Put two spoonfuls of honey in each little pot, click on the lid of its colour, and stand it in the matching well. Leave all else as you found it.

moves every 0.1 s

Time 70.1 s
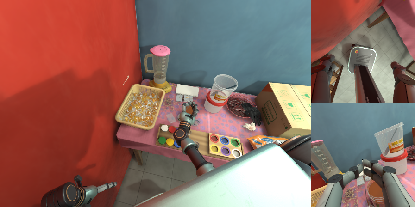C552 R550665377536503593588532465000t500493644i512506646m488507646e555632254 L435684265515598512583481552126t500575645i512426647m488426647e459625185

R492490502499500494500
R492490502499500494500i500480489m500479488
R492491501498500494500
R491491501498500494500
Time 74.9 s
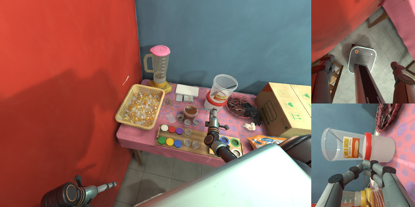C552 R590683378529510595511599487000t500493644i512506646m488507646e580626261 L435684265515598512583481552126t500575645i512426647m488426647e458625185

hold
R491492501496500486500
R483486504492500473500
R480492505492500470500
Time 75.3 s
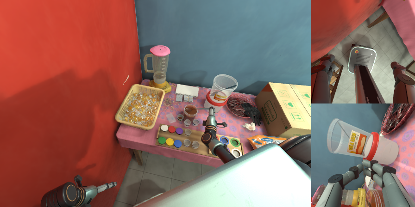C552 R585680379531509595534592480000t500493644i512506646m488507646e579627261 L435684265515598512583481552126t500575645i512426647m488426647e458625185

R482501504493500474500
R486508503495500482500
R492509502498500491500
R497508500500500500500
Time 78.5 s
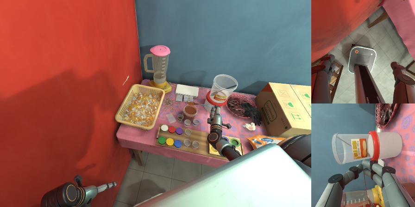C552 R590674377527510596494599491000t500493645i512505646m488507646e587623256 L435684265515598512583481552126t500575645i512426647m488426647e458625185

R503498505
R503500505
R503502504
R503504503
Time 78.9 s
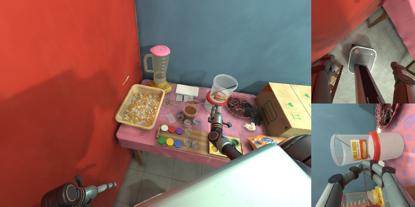C552 R591675379527510596494599491000t500493645i512505646m488507646e587623258 L435684265515598512583481552126t500575645i512426647m488426647e458625185

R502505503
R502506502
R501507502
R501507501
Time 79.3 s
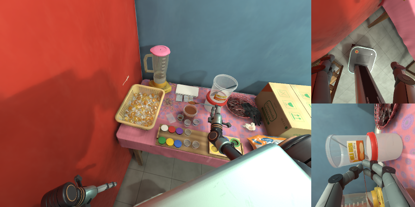C552 R592678380527510596494599491000t500493645i512505646m488507646e585624261 L435684265515598512583481552126t500575645i512426647m488426647e458625185

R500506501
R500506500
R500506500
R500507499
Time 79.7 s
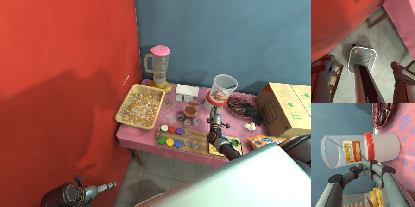C552 R592681381527510596494599492000t500493645i512505646m488507646e583625263 L435684265515598512583481552126t500575645i512426647m488426647e458625185

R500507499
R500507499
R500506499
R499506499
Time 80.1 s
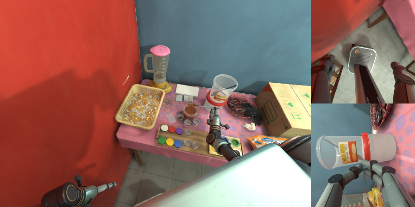C552 R592684381527510596494599491000t500493645i512505646m488507646e581626265 L435684265515598512583481552126t500575645i512426647m488426647e458625185

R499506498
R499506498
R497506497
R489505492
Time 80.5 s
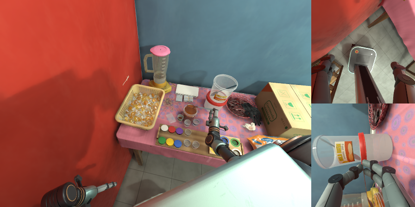C552 R591687380527510596494599491000t500493645i512505646m488507646e578627266 L435684265515598512583481552126t500575645i512426647m488426647e458625185

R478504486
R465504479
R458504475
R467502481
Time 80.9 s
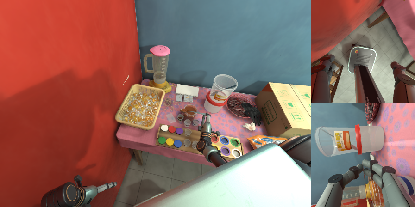C552 R577690372527510596494599491000t500493645i512505646m488507646e573629259 L435684265515598512583481552126t500575645i512426647m488426647e458625185

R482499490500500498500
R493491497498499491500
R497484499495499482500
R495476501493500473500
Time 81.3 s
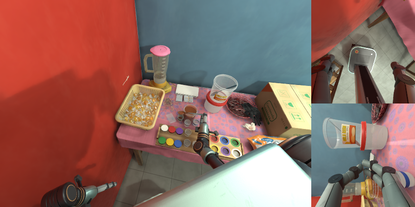C552 R574685370529510595512598486000t500493645i512505646m488507646e571630255 L435684265515598512583481552126t500575645i512426647m488426647e458625185

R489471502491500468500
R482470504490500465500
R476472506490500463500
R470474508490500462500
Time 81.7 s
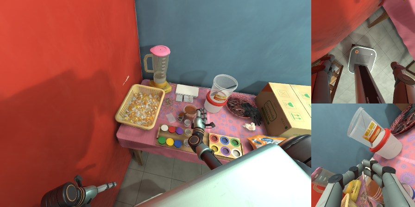C552 R566674373533508594557577473000t500493645i512505646m488507646e569630252 L435684265515598512583481552126t500575645i512426647m488426647e458625185

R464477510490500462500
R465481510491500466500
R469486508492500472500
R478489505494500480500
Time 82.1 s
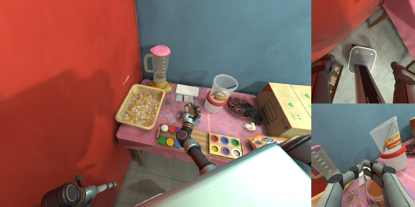C552 R552666377536504593584541465000t500493645i512505646m488506646e558632254 L435684265515598512583481552126t500575645i512426647m488426647e459625185

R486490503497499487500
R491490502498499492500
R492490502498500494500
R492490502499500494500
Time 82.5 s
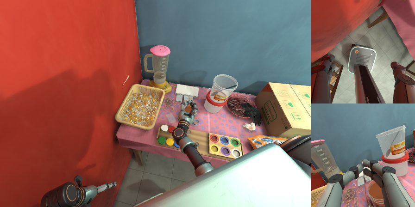C552 R548663378536503593589529464000t500493645i512505646m488506646e554632254 L435684265515598512583481552126t500575645i512426647m488426647e458625185

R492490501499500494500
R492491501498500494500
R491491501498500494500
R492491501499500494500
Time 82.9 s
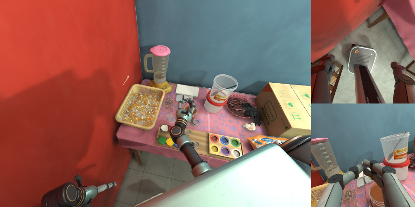C552 R545659379537502593591520464000t500493645i512505646m488506646e551632255 L435684265515598512583481552126t500575645i512426647m488426647e458625185

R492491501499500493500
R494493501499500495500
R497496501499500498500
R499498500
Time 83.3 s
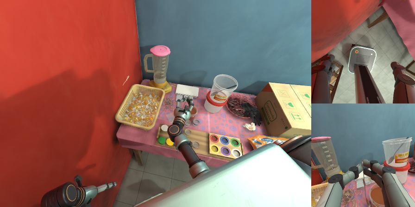C552 R542657380537501593592514463000t500493645i512505646m488506646e549632255 L435684265515598512583481552126t500575645i512426647m488426647e458625185

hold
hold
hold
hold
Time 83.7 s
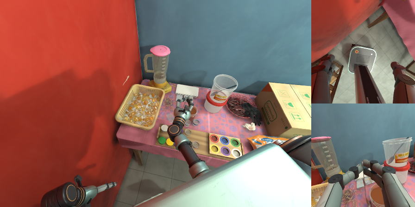C552 R542657380537501593592514464000t500493645i512505646m488506646e549632255 L435684265515598512583481552126t500575645i512426647m488426647e458625185

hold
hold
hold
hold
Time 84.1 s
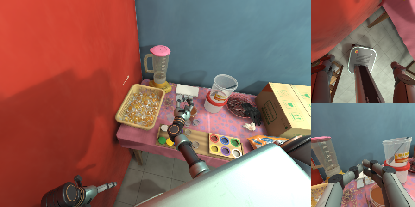C552 R542657380537501593592514464000t500493645i512505646m488506646e549632255 L435684265515598512583481552126t500575645i512426647m488426647e458625185

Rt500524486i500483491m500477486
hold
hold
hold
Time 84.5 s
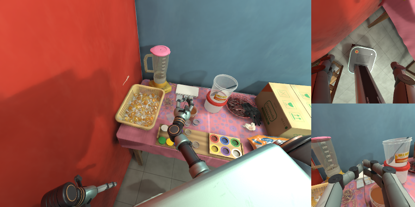C552 R542657380537501593592514464000t500493645i512506646m488506646e549632255 L435684265515598512583481552126t500575645i512426647m488426647e458625185

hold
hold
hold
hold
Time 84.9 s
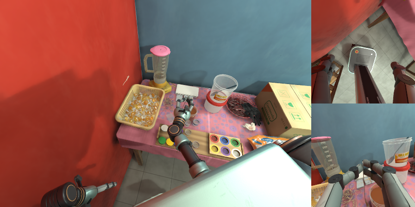C552 R542657380537501593592514464000t500493645i512506646m488506646e549632255 L435684265515598512583481552126t500575645i512426647m488426647e458625185

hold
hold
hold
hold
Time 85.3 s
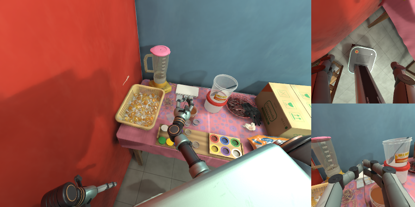C552 R542657380537501593592514464000t500493645i512506646m488506646e549632255 L435684265515598512583481552126t500575645i512426647m488426647e458625185

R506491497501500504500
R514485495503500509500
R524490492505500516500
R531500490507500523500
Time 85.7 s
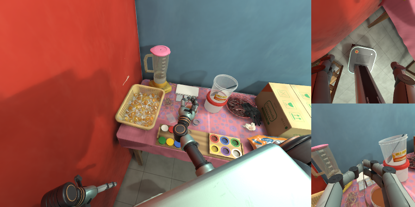C552 R550654377536503593588531465000t500493645i512506646m488506646e555632252 L435684265515598512583481552126t500575645i512426647m488426647e459625185

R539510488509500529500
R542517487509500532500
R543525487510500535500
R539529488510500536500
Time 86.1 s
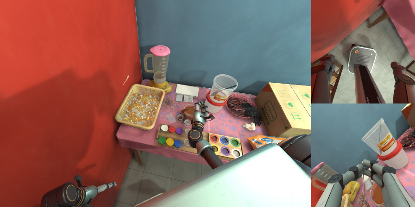C552 R566662373533507594563572472000t500493645i512506646m488506646e571629249 L435684265515598512583481552126t500575645i512426647m488426647e458625185

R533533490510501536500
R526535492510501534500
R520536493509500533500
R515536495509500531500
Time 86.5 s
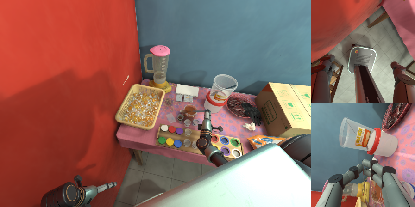C552 R577677370529509595522596484000t500493645i512506646m488506646e577627250 L435684265515598512583481552126t500575645i512426647m488426647e458625185

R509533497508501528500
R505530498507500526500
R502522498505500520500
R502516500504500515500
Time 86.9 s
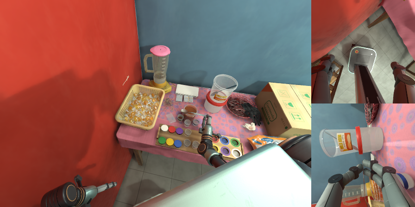C552 R579688369527510596492599492000t500493645i512506646m488506646e574629255 L435684265515598512583481552126t500575645i512426647m488426647e458625185

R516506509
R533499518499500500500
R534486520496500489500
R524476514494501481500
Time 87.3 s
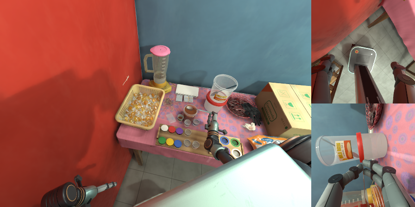C552 R590687376527510596495599491000t500493645i512506646m488506646e578627262 L435684265515598512583481552126t500575645i512426647m488426647e458625185

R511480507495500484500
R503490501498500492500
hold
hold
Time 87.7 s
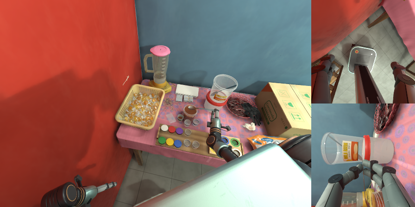C552 R592683377529510595507599488000t500493645i512506646m488506646e582626261 L435684265515598512583481552126t500575645i512426647m488426647e458625185

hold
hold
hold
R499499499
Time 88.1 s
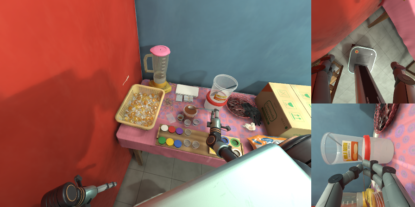C552 R592683377529510595506599488000t500493645i512506646m488506646e582626261 L435684265515598512583481552126t500575645i512426647m488426647e458625185

hold
hold
hold
R492490502496500487500
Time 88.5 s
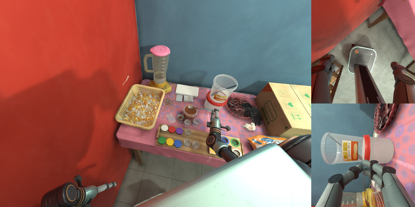C552 R592683377529510595508599487000t500493645i512506646m488506646e581626261 L435684265515598512583481552126t500575645i512426647m488426647e458625185

R485481504492500473500
R480484504491500468500
R480496504492500471500
R483505504495500478500i500482490m500478487
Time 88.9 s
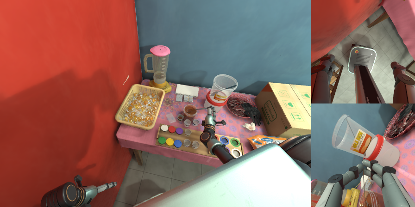C552 R584679379533508594547585476000t500493645i512506646m488506646e578627261 L435684265515598512583481552126t500575645i512426647m488426647e458625185

R489508503497499487500
R495509501499499496500
R500507499501500504500
R508506496504500516500
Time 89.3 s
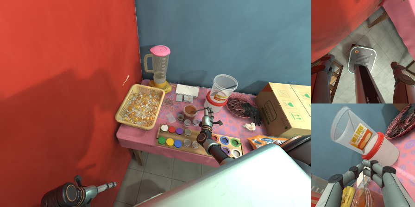C552 R583683380533508594549584476000t500493645i512506646m488506646e574629263 L435684265515598512583481552126t500575645i512426647m488426647e458625185

R518506493508500528500
R521508492509500533500
R516510494509500533500
R509511493508500527500
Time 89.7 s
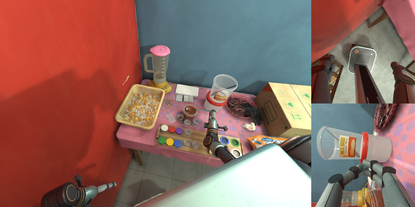C552 R590687377528510595508599487000t500493645i512506646m488506646e578627263 L435684265515598512583481552126t500575645i512426647m488426647e458625185

R503509492506500519500
R500503491503500511500
R499496493
R500492495
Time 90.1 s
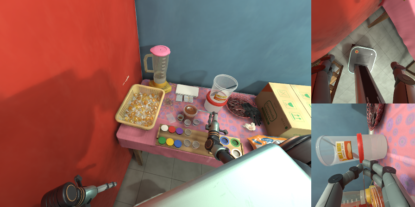C552 R590688374527510596494599491000t500493645i512506646m488506646e579627262 L435684265515598512583481552126t500575645i512426647m488426647e458625185

R500491496
R500491497
R500491498
R500491498
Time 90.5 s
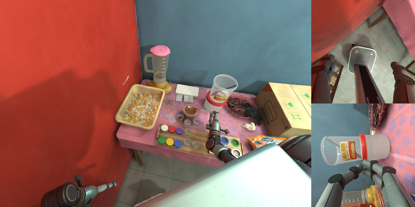C552 R590685374527510596494599491000t500493645i512506646m488506646e581626259 L435684265515598512583481552126t500575645i512426647m488426647e458625185

R500491498
R500490498
R500491499
R500491499
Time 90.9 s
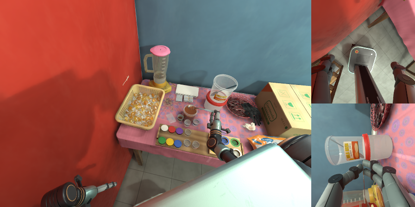C552 R590681373527510596494599491000t500493645i512506646m488506646e584625257 L435684265515598512583481552126t500575645i512426647m488426647e458625185

R501491500
R501491500
R500491500
R500491501
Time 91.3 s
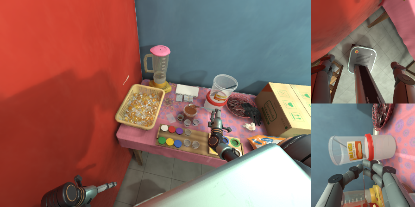C552 R591678374527510596494599491000t500493645i512506646m488506646e586624256 L435684265515598512583481552126t500575645i512426647m488426647e458625185

R501491501
R502492502
R502492502
R501492503
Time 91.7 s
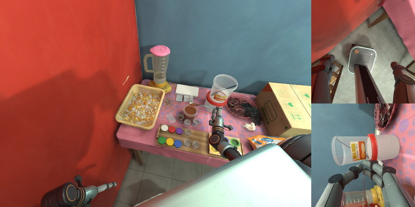C552 R592675375527510596494599491000t500493645i512506646m488506646e588623255 L435684265515598512583481552126t500575645i512426647m488426647e458625185

R501493504
R501494505
R501496506
R502499506
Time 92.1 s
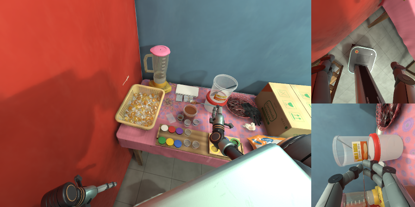C552 R592674377527510596494599491000t500493645i512506646m488506646e589622257 L435684265515598512583481552126t500575645i512426647m488426647e458625185

R501502506
R501504505
R500505503
R501505502
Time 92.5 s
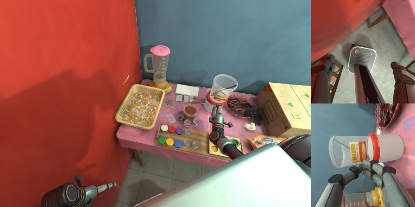C552 R593676379527510596494599491000t500493645i512506646m488506646e587623259 L435684265515598512583481552126t500575645i512426647m488426647e458625185

R500506502
R500507502
R500506501
R500506501
